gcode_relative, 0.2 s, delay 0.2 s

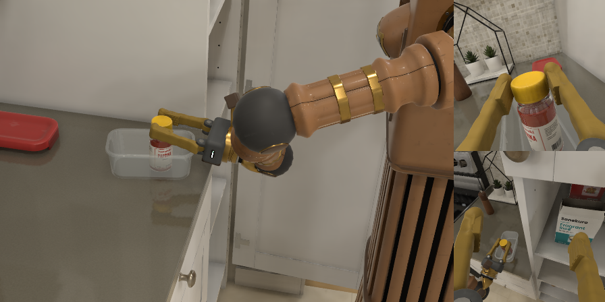R 393 -85 1377, 86 36 -35, 25 -91 -32, 100. L 540 132 1014, 99 -2 16, -2 -100 0, 36. Camera 255 1247 1768, 12 -81 -58, -98 -18 4

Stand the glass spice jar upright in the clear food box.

T2 G91 G1 X-0.5 Y0.3 Z-0.4 A0.0 B0.0 C0.0 S75.3
